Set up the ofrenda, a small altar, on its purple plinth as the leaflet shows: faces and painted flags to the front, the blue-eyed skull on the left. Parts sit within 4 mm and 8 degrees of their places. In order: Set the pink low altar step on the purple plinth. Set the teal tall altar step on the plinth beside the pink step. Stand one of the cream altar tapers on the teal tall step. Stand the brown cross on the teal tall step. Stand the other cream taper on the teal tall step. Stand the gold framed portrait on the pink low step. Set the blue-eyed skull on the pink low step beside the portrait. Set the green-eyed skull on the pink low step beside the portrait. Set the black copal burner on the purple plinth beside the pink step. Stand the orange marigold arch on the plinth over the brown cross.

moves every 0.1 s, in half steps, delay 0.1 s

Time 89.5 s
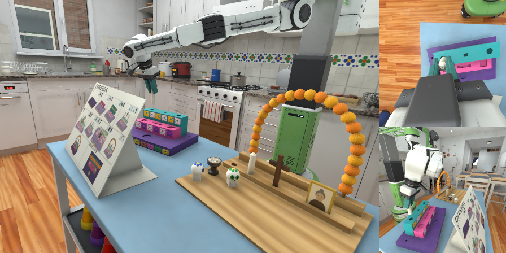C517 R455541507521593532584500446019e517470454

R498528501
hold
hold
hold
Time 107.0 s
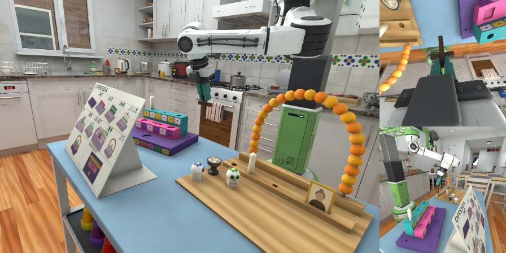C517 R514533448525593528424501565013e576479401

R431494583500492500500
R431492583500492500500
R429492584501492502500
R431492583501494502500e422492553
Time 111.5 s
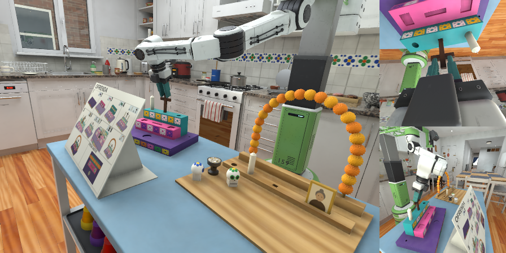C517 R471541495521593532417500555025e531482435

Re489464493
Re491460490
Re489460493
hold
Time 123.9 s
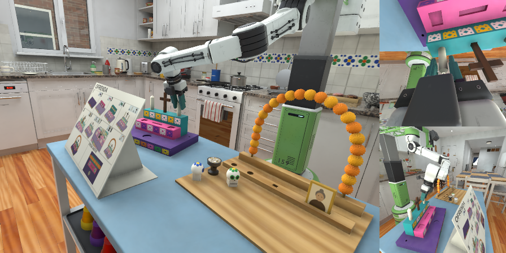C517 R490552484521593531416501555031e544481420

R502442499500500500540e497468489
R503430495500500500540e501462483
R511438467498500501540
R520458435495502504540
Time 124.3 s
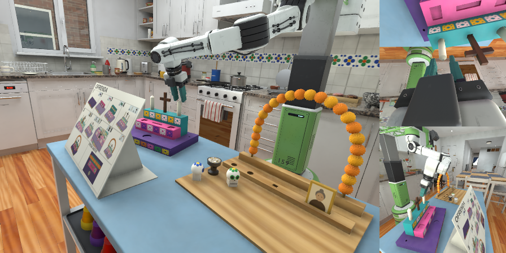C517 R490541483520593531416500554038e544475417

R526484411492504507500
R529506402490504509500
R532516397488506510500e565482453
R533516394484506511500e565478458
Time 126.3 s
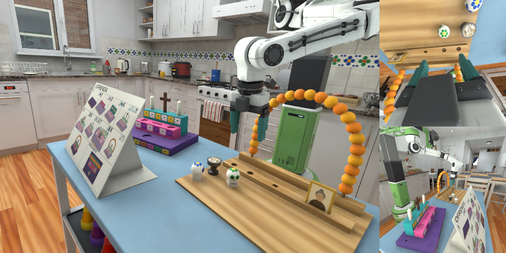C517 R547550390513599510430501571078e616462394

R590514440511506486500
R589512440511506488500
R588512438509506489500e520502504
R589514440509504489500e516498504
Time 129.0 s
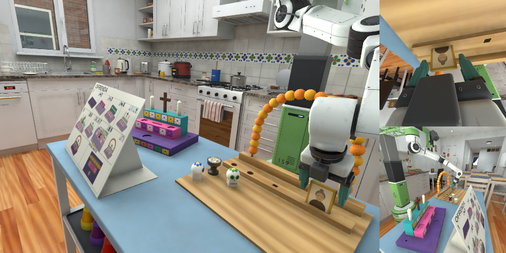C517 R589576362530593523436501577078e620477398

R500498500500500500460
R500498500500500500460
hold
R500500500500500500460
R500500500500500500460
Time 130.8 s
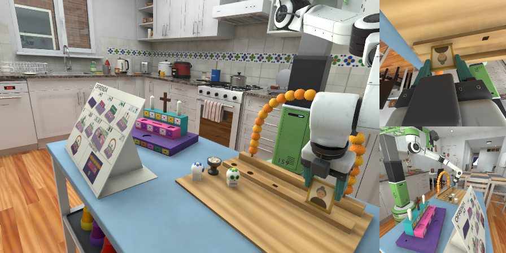C517 R589572362530593523436501577059e621475398

R451458552e502470493
R433478570502496499500e486484494
R424488579502496501500e477496494
R424490579501496502500e471502494
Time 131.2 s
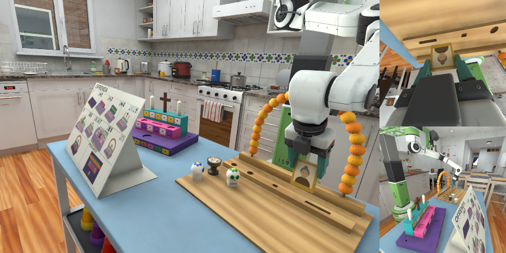C517 R578563372530593524435501576059e622469396

R424490579500496500500e467504495
R424492579500494500500e459508496
R424492579501494502500e457506496
R424490579501494502500
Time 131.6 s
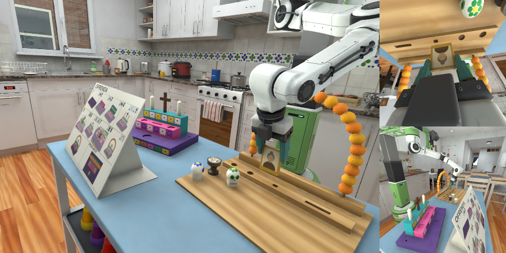C517 R561562389529593524432501574059e615470395

R424492579500494500500
R424492579500494500500
R423490577501494502500e440510503
R424490579502492501500e435508505
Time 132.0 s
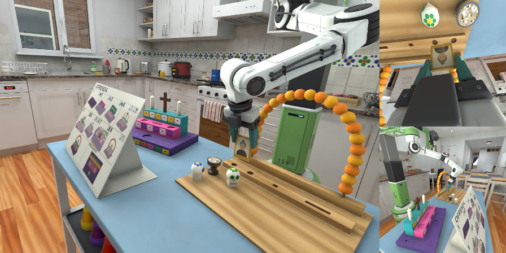C517 R546560403527593525430501571059e604472395

R424492579502492499500e432512510
R424492579500494500500e429512513
R423490577501494502500e427510515
R424490579501492502500
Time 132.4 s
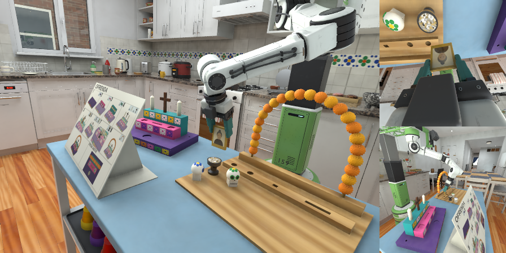C517 R527558422526593527426501567059e589474396

R424490579501492502500
R424492579500494500500
R424490579500494500500e420504532
R424490579501494502500e421500536
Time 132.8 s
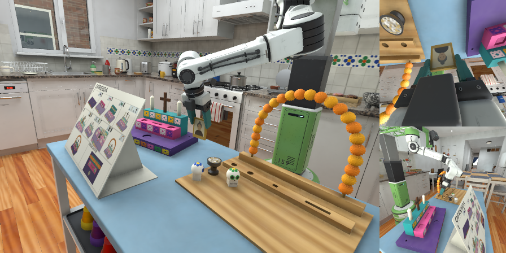C517 R510556438524593529422501563059e573477401

R425490577501494502500e423504542
R424492579501494502500e424506548
R424490579501494502500e422504553
R424490579500494500500e424500558
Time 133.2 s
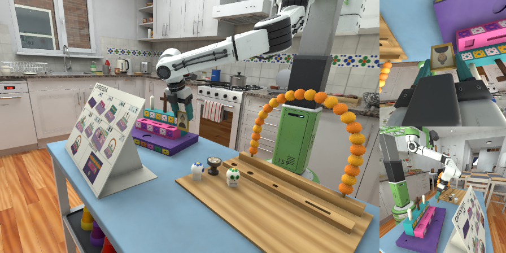C517 R493554455522593530420500559059e555478410

R424492579500494500500e425500564
R425490579501496502500e428498567
R430490573501496502500e435496569
R434494566
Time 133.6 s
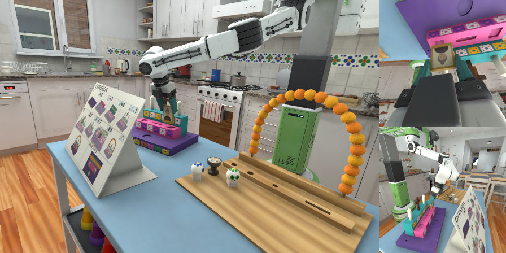C517 R476552472522593531417500556059e538478423

R448508551
R467522535499498502500
R482526518
R493522506
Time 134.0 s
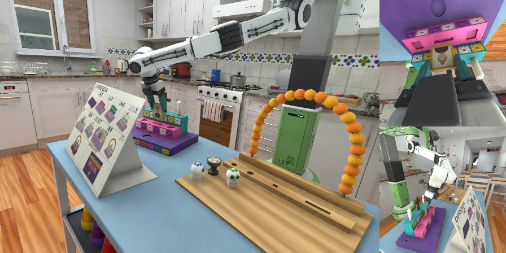C517 R465554483521593532416500555059e528479437

R498512501500500500500
hold
hold
R502500499
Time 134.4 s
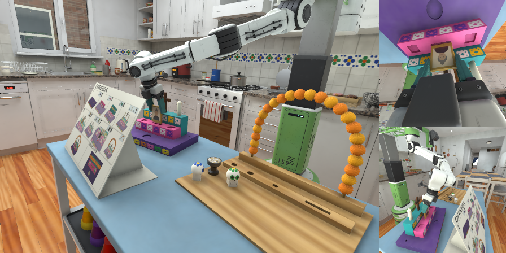C517 R464557484520593531416500555059e527480439

hold
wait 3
R500502500
R500506500
R501508502
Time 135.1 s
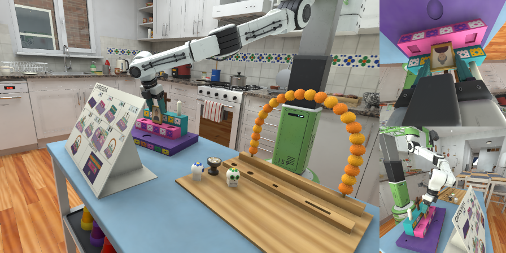C517 R464558483520593531416500555059e527481439

R501508502
R500508500
R500508500
R500508500
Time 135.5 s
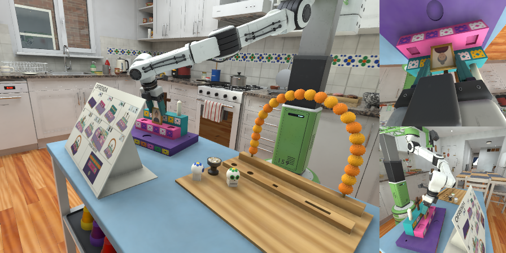C517 R464560484520593531416500555059e527482440

R500506500
hold
R502502499
hold
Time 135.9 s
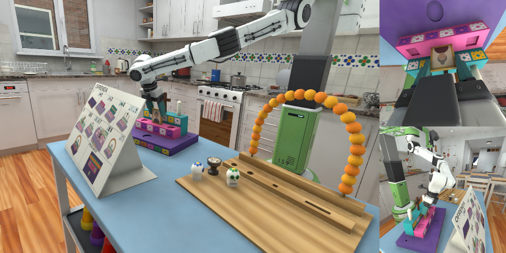C517 R464560484521593531416500555059e527482441

hold
R500502500500500500512
hold
hold
hold
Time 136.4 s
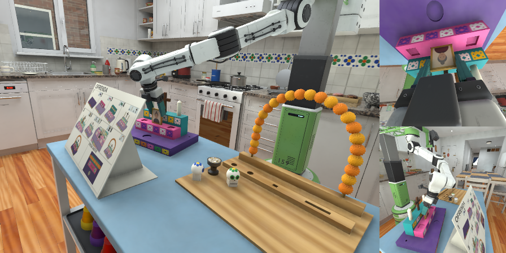C517 R464560484521593531416500554059e527482441

hold
hold
R502500499
hold
hold
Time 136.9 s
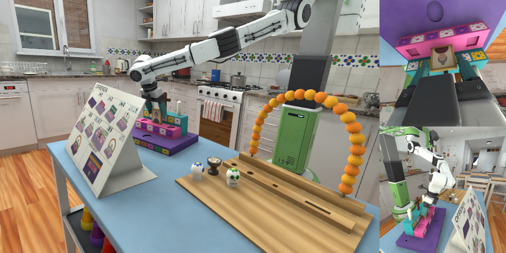C517 R464561484520593531416500555071e527483440

hold
R500482500
R502462499500500500489
R504440493e503466470
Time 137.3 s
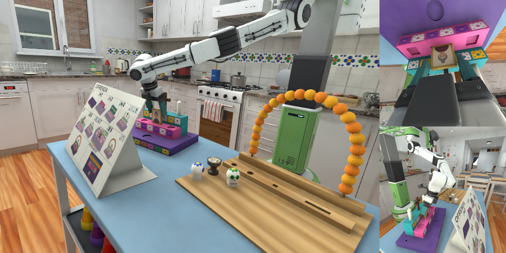C517 R464558483520593531416500555071e528482440

R511432480501502502500e508460458
R526458448499508504500e528472441
R542494417497516509500
R548516402496522516500
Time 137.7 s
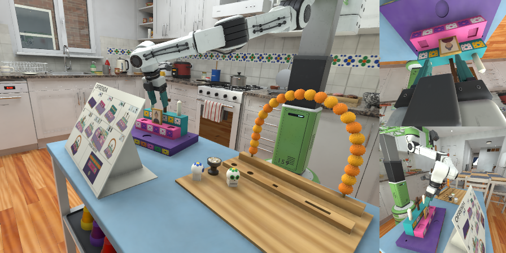C517 R468549476519594530419498558060e531475431

R547520400495524518500
R547524400493528519500e570496433
R547524400493532519500e570492440
R546522403491532519500e571494445
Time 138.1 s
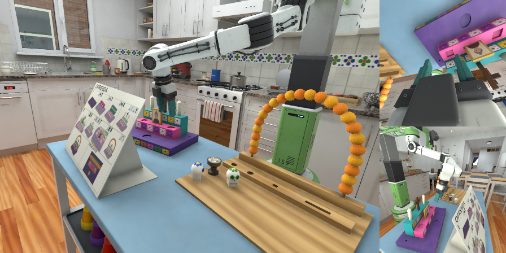C517 R479553454510597523432490573060e546475415

R545522405489532520500e571496452
R545522407489532518500e570494456
R545520405488532516500e572496462
R545520405488534516500e573494466
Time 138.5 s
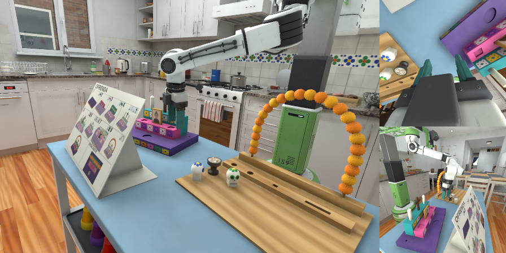C517 R488558437502599514451488586060e562474405

R546522403486534517500e576496469
R547522400486530515500e575498473
R548522402487528512500e571498479
R545520407488524510500e562496484
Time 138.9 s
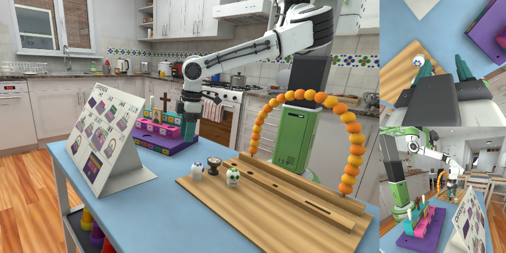C517 R500563413492600504477494597060e579474398

R541520415490520509500
R532528434493514506500
R522536456495506504500
R510534478498502501500
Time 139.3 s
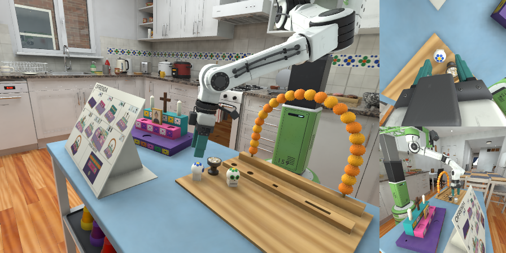C517 R508569397486599500490499600060e591475396

R505524490
R502512499
hold
hold
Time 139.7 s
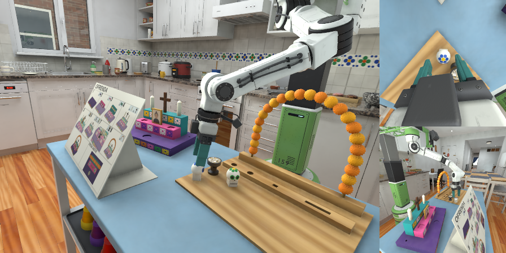C517 R509573395486599499491500600060e592478397

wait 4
R498502501
R496506501
R496510501
R498510501
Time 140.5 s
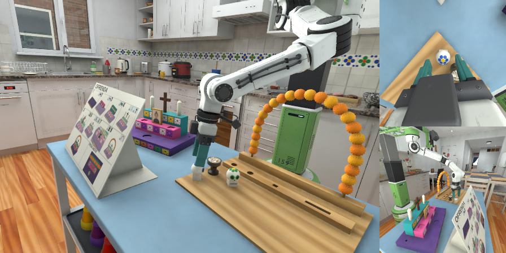C517 R509574395486599499491500600060e591479398

R500510500
R501510502
R501512502
R500512500
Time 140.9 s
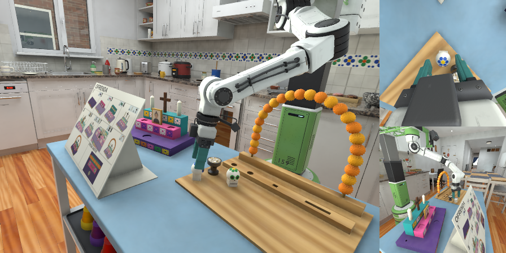C517 R509576395486599499490500600060e590480398

R500510500
R500510500e496500501
R500510500
R500510500
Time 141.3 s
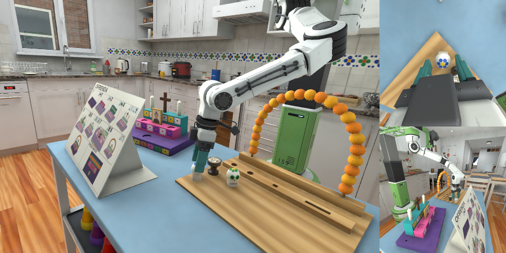C517 R509579395486599499490499600060e590482399

R501510502
R500512500
R500512500
R500510500
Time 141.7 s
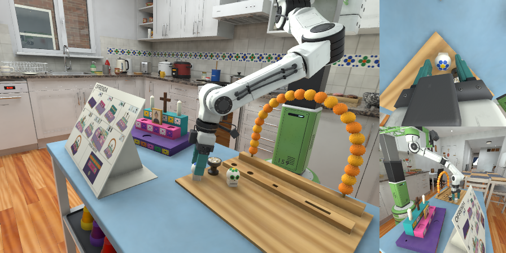C517 R509582395486599499491500600060e589483399

R500510500
R500510500
R500506500
R500502500
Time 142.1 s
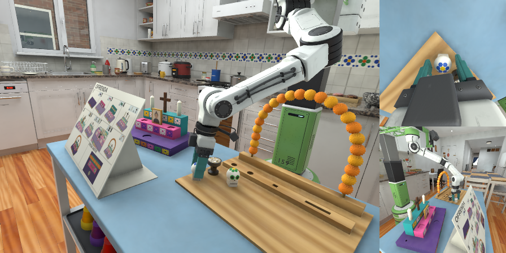C517 R509584395486599499491500600060e589485400

hold
R500500500498500501460
R500498500498500501460
R500498500500500500460
hold
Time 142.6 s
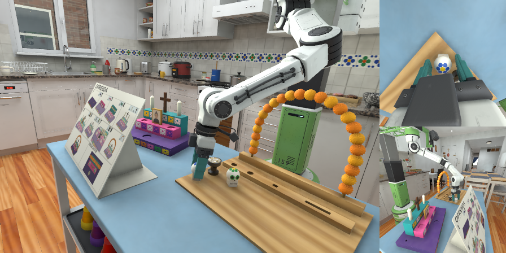C517 R509584395486599498491500600060e589485400

hold
R501500502500500500460
R501500502500500500460
R500500500500500500490
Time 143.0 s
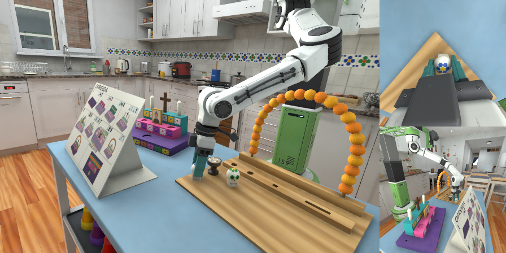C517 R509584395486599499491500600040e589485400

R500500500500500500490
R500500500500500500490
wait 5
R500484500
R499464502
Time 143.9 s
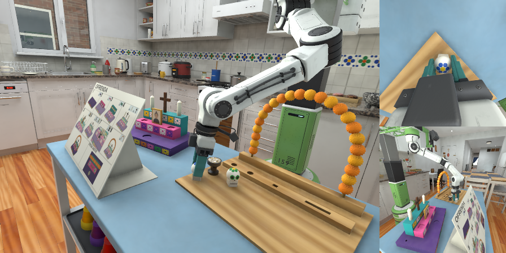C517 R509584395486599499491500600040e589485400

R495440510e506462484
R487428520500502500500e497452482
R474426539499510498500e481452487
R465432558499522498500e467460493
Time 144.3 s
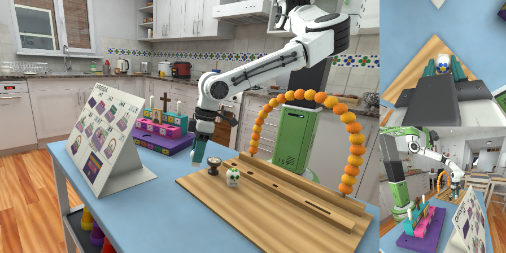C517 R507571398486599498492501600040e590478397

R456448576499534496500e449470503
R450462584498544494500e434478511
R446472591498552494500e426484518
R446474591499556496500e423488523
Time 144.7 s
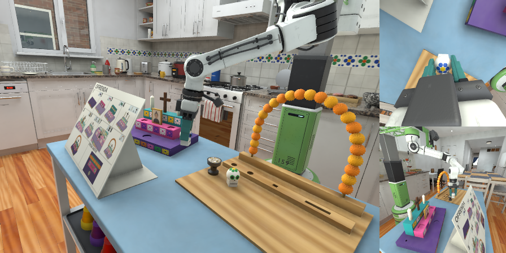C517 R496561414489599501519501598040e579471397

R446474591499562496500e423488527
R444474592499566496500e420490534
R446476591499568498500e422490538
R446476591501568498500e421494544
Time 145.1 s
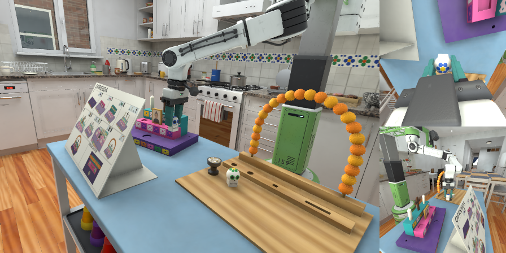C517 R485556432493600504557501582040e562468403

R446474591501570498500e426494547
R446472591502570499500e424496554
R446474591504568499500e428496559
R446474591504566501500e431496562
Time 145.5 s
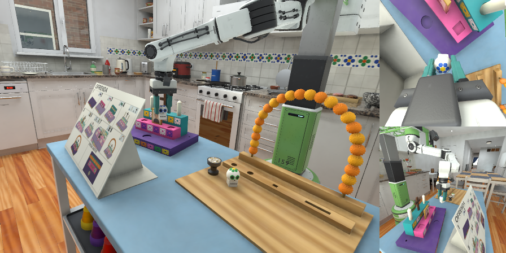C517 R472550453498600508593499537040e546467413

R446474591504564501500e435496568
R446474591504560501500e438498573
R446480593505554503500e438498579
R448488591505550503500
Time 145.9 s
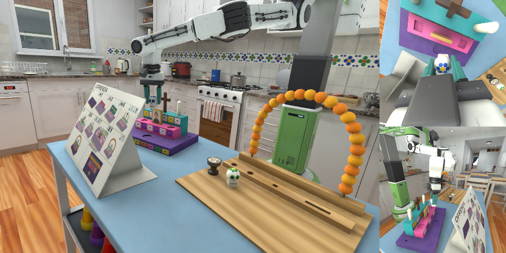C517 R460545473503599511600498491040e531466427

R449506586505540503500
R453530579502530501500
R463556559502516501500
R476570538
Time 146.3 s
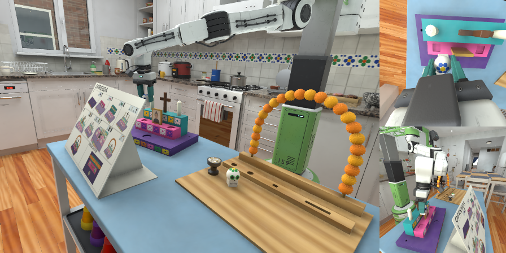C517 R449548491505599513593500464040e519469447

R487570520
R495560510
R498544501
R498526501
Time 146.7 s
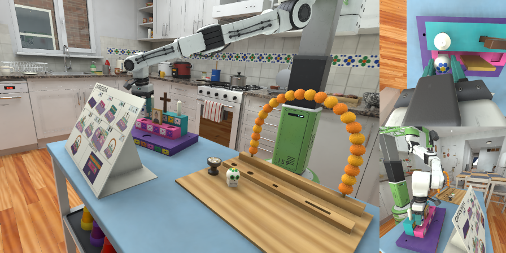C517 R446562495505599514593500464040e517478460

R500512500
hold
hold
hold
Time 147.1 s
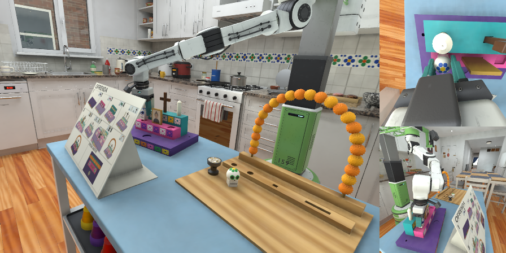C517 R446565495505599513593500464040e517480462

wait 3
R500500500
R499504502
R499506502
R501508502498500501500
R502508499
